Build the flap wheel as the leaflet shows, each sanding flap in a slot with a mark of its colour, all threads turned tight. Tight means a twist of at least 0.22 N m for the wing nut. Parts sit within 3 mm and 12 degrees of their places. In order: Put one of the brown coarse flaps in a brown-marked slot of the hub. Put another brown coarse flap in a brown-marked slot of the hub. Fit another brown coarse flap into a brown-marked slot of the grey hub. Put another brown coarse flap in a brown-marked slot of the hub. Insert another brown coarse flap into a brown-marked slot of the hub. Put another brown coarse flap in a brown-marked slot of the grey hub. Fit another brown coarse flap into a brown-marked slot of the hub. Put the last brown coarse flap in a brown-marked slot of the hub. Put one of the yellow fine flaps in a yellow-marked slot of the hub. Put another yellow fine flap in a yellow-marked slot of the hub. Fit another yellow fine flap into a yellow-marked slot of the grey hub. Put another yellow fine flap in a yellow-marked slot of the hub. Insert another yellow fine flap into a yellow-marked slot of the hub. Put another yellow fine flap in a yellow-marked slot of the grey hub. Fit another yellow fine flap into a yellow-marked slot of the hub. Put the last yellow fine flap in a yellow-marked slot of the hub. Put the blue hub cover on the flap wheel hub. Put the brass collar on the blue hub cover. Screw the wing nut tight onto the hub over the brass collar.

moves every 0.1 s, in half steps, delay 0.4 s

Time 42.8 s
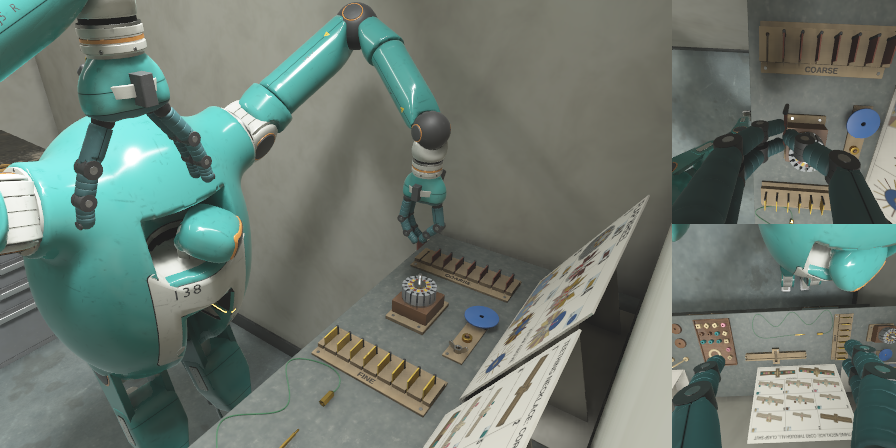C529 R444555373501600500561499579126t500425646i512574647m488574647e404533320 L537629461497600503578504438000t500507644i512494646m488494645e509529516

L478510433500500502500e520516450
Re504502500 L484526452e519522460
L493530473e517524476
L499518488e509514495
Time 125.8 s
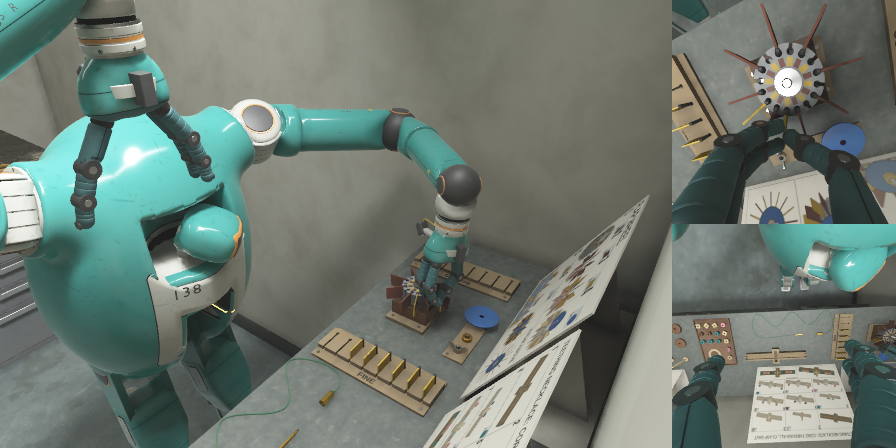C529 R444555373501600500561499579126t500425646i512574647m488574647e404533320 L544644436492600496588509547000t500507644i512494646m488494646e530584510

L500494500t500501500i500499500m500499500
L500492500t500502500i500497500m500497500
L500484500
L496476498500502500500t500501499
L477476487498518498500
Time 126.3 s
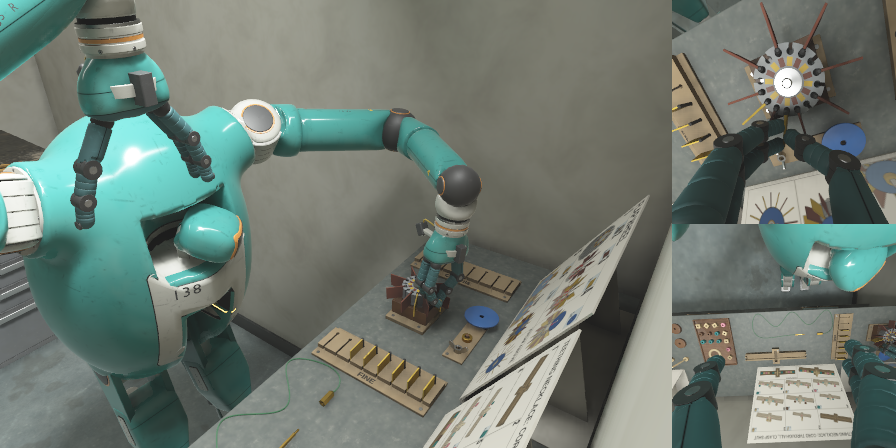C529 R444555373501600500561499579126t500425646i512574647m488574647e404533320 L544643436492600496588509547000t500509645i512493646m488493646e530584510

L455482476498536496500i500498500m500498500
L426490461499558494500t500501501
L403496450499578494500t500502501i500498500m500497500
L394500445501586494500t500502501i500498500
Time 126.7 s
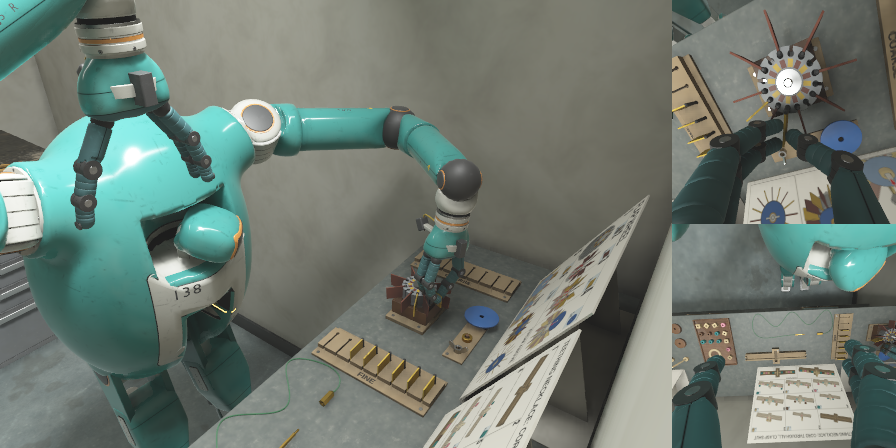C529 R444555373501600500561499579126t500425646i512574647m488574647e404533320 L544639435492600496589509546002t500511644i512491646m488491646e531583510

L398502445501584494500
L403510450500578496500t500501501
L413522455500568496500
L434540466500552496500
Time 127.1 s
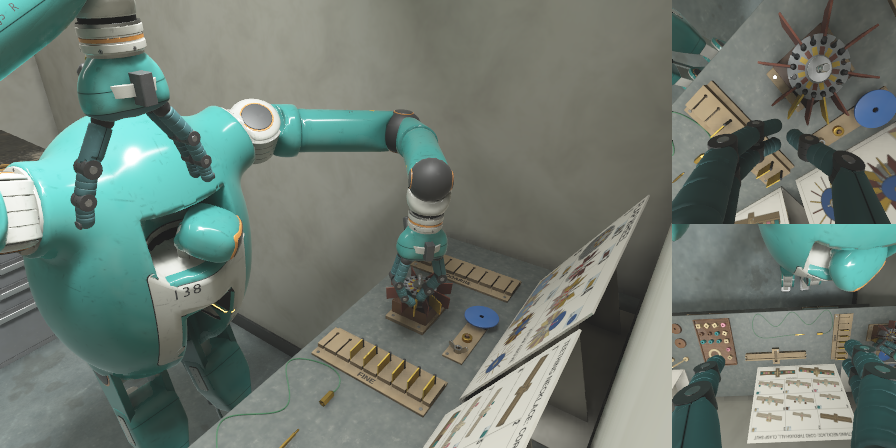C529 R444555373501600500561499579126t500425646i512574647m488574647e404533320 L526637427496600498600504500006t500512645i512489646m488489646e533585500

L456554479500536498500
L479558491500518500500
L494550497
L500536500
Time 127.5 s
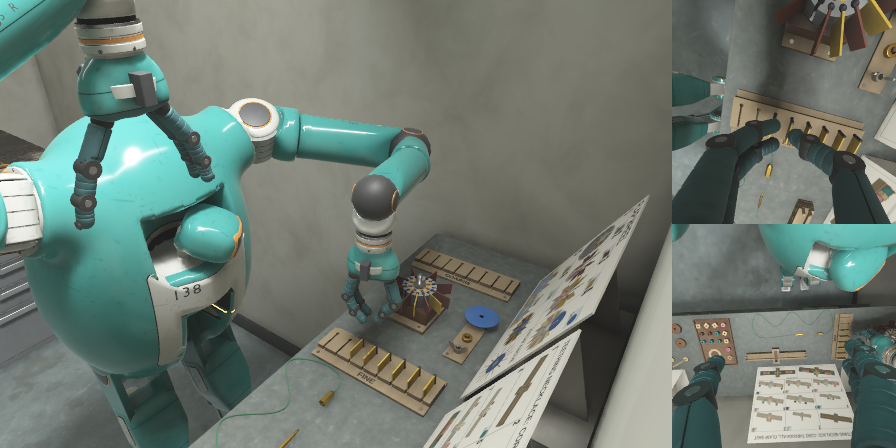C529 R444555373501600500561499579126t500425646i512574647m488574647e404533320 L507641416500600500585500448008t500513646i512488646m488488646e534592484

L500522500
L500510500
hold
hold
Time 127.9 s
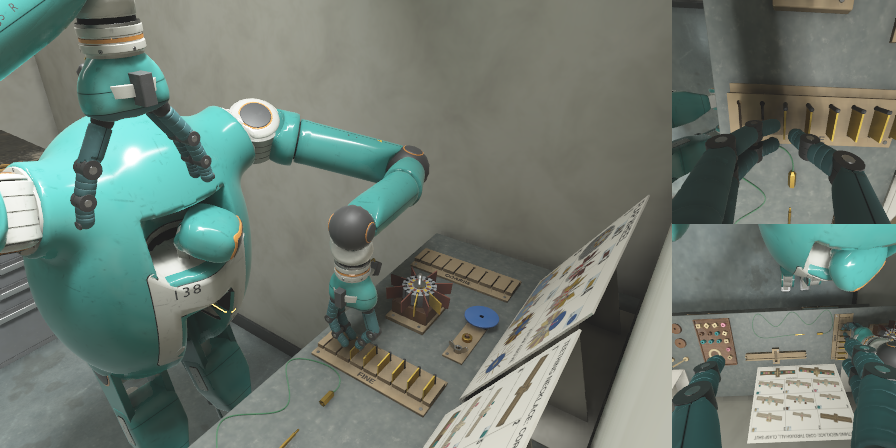C529 R444555373501600500561499579126t500425646i512574647m488574647e404533320 L503652414500600500579500438008t500513646i512488646m488488646e532598482

hold
hold
Lt500495500i500504501m500504501
hold
Lt500495500i500505500m500505500
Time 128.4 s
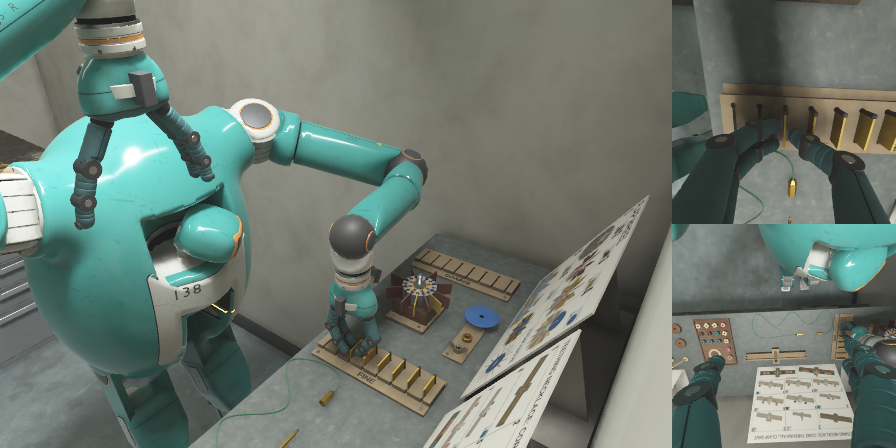C529 R444555373501600500561499579126t500425646i512574647m488574647e404533320 L503654414500600500579500439008t500513646i512488646m488488646e532598483

hold
L500484500t500487494i500510495m500510495
L500456500t500476485i500519490m500519490
L509432505500490500500t500469478i500525485m500526485e512456501
L527422513500472500500m500525486
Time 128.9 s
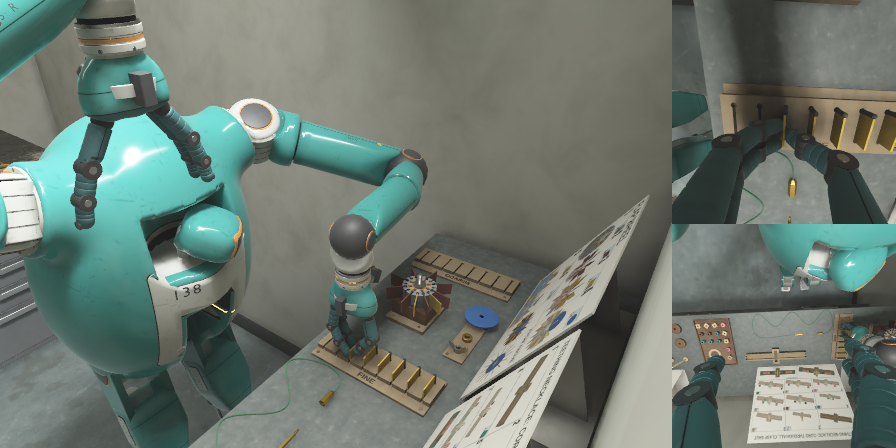C529 R444555373501600500561499579126t500425646i512574647m488574647e404533320 L503654414500600500579500439000t500509646i512492647m488492647e532598483

L545430528498448502500t500471480i500525486
L566448540496426502500
L577470550496412502500
L581488550498408504500
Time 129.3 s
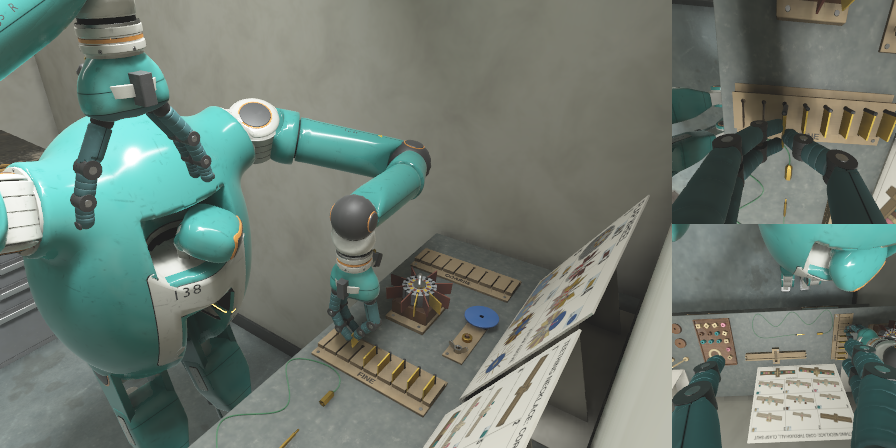C529 R444555373501600500561499579126t500425646i512574647m488574647e404533320 L506639416500600499587500450000t500506644i512493646m488493646e534591484

L579498548498408504500
L581502550498408504500
L581502550498408504500
L581500550498408504500
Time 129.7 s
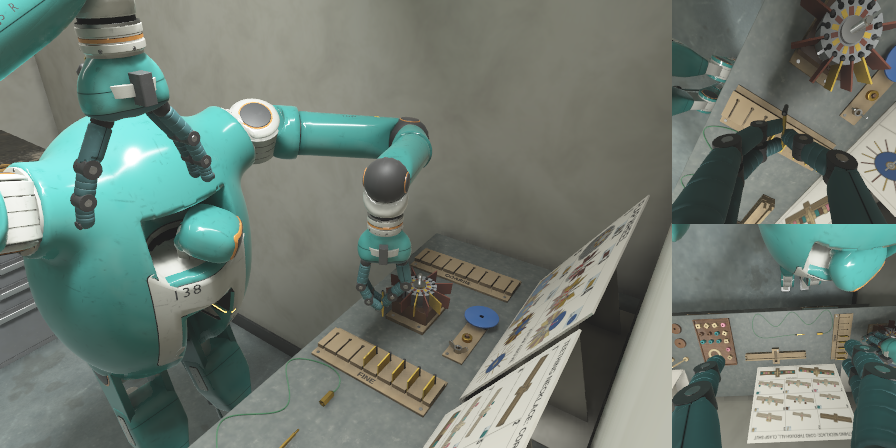C529 R444555373501600500561499579126t500425646i512574647m488574647e404533320 L520634425499600497600501504000t500506644i512493646m488493646e533584500

L575500547497412506500
L569500545497420506500
L558504535500434504500
L541510525500452502500
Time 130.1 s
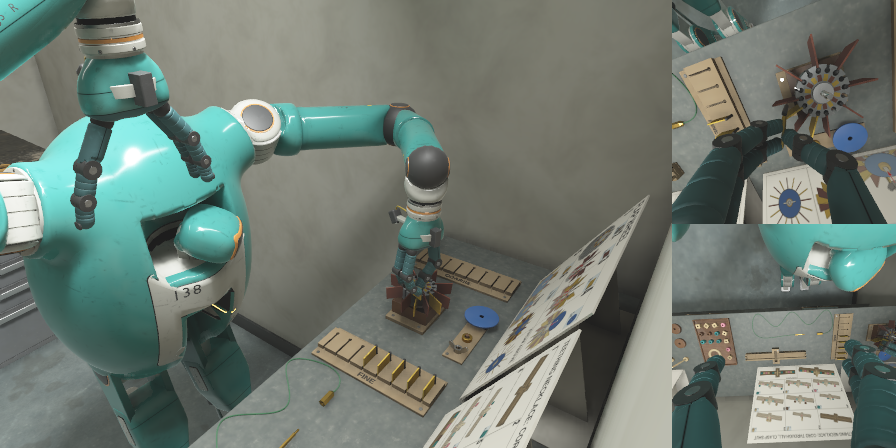C529 R444555373501600500561499579126t500425646i512574647m488574647e404533320 L540634437498600493569506572000t500506644i512493646m488493646e530580513

L522514515500472502500
L509514507
L502510500500498500500
hold
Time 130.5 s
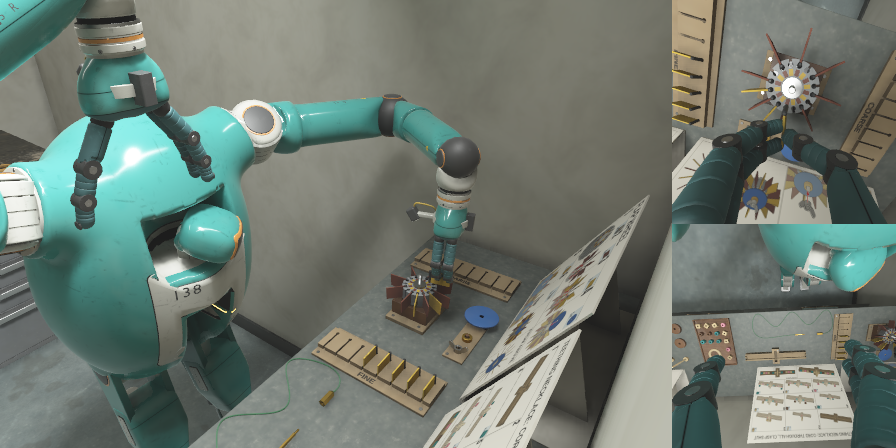C529 R444555373501600500561499579126t500425646i512574647m488574647e404533320 L550635443498600491534509594000t500506644i512493646m488493646e527578519

hold
hold
hold
hold
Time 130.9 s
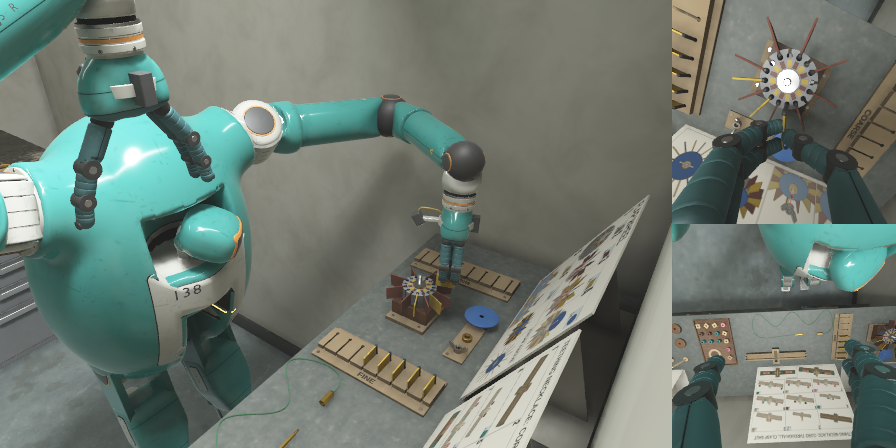C529 R444555373501600500561499579126t500425646i512574647m488574647e404533320 L551637444498600491529509595000t500506644i512493646m488493646e527579519

L500502500
L498506502
L498508502
L500508502
L500510500
L500510500
L500510500
